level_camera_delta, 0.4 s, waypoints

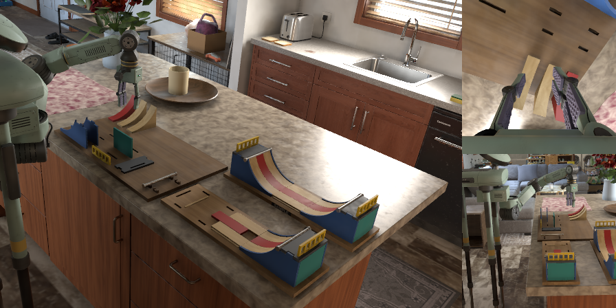R -328 708 1729, 0 100 -1, -92 1 38, 50. Base. Camera 837, 5 46 89, 99 -10 0

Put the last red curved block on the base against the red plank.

R462499619502543499500 B500500500
